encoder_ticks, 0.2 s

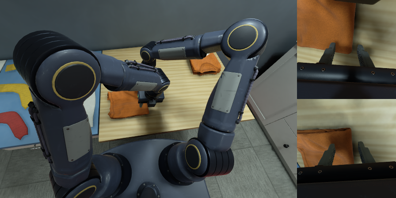R joints 4 44 32 97 -37 57 -134, 458 -45 66, -5 17 -98, 0 -98 -17, 53. L joints -55 44 -8 106 -25 52 66, 344 -47 65, 11 18 -98, 0 -98 -18, 50. Torso joints 457. Base. Camera 39 -11 654, 49 -7 -87, -15 -99 0
2093,2551,2417,3152,1625,2692,528,53,1426,2553,1960,3251,1767,2637,2796,50,457,0,0,2048

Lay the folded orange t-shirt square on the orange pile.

2094,2551,2417,3152,1625,2692,528,50,1426,2553,1960,3253,1767,2634,2797,50,457,0,0,2048
